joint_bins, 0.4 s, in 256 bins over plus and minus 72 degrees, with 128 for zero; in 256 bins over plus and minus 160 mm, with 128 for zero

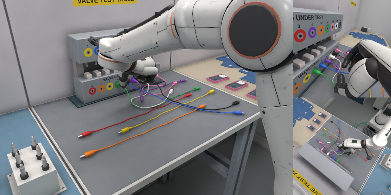R joints -9 21 93 -82 59 113, 792 -56 957, 52 -8 -85, 25 -94 24, 9, tips 24 45 155, 25 89 157, 9 61 105, -14 57 94, -31 56 85. Torso joints 357. Base. Camera 37 313 1312, 77 -45 -45, -49 -87 1

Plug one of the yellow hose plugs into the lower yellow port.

140 113 137 177 101 65 16 128 128 128 128 128 128 128 128 128 128 128 128 128 128 128 128 128 128 128
